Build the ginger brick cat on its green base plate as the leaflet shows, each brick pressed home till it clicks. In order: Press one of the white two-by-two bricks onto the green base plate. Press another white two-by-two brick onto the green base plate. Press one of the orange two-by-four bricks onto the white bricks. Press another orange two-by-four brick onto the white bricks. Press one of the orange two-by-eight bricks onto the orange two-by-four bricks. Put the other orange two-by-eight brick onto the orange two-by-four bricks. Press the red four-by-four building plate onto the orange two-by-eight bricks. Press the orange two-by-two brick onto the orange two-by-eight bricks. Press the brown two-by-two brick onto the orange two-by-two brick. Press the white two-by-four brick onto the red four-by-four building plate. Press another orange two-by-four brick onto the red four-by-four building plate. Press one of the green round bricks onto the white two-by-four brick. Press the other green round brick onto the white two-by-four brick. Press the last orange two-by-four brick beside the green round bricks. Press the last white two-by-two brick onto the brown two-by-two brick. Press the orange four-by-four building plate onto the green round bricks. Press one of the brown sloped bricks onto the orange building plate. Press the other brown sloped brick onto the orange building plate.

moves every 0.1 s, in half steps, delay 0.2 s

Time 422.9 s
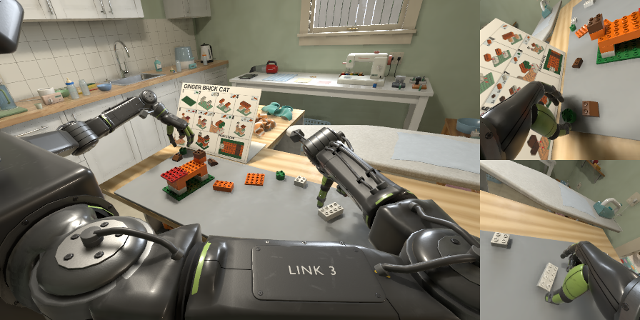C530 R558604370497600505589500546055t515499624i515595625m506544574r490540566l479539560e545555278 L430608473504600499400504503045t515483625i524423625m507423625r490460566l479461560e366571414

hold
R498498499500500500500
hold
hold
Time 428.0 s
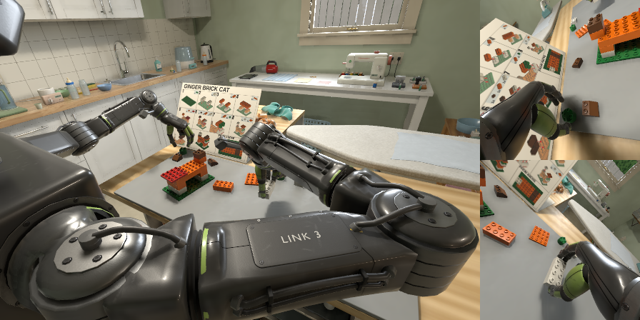C530 R512601382501600502535498594057t515512625i524584626m506584625r490542557l479540552e544554293 L430608473504600499400504503045t515483625i524423625m507423625r490460566l479461560e366572414

R421484519500462500500
R421484519502462501500
R420484518502462501500
R421484519500462500500e482492551
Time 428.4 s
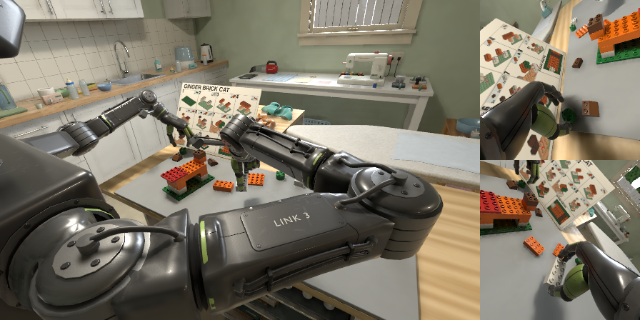C530 R494598387501600502507498600057t515512625i524584626m506584625r490542556l478541551e542553303 L430608473504600499400504503045t515483625i524423625m507423625r490460566l479461560e366572414

R421484519499462502500e476490552
R421486519501462503500e476494552
R421488519502462501500e470496554
R423486520502464501500
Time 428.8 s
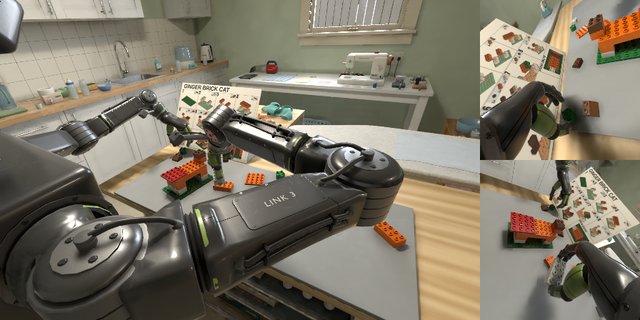C530 R476595392500600502477498597057t515512625i524584625m506584625r490542556l478541551e537551314 L430608473504600499400504503045t515483625i524423625m507423625r490460566l479461560e366571414

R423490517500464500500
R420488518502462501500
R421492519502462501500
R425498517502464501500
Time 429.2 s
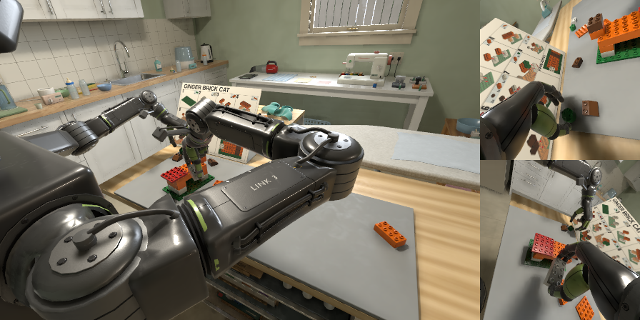C530 R461593396499600501453499588057t515512625i524584625m506584625r490542556l478541551e530550327 L430609473504600499400504503045t515483625i524423625m507423625r490460566l479461560e366571414

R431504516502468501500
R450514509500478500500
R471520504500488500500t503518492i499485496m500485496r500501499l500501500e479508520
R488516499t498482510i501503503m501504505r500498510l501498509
